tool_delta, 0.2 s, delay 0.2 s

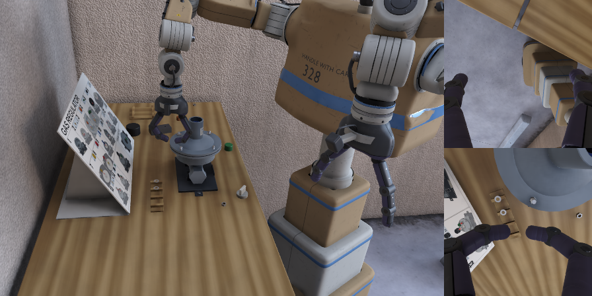R -115 558 997, 0 100 -1, 98 0 -21, 17, tips 0 -17 130, 0 17 131. L 239 392 547, 0 100 0, -61 0 79, 126, tips 0 75 146, 0 -74 147. Base. Camera 714, 3 49 87, 100 -5 0

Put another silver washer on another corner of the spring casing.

R501499501500500500500t500500500i500500500 L501502500 B483405598
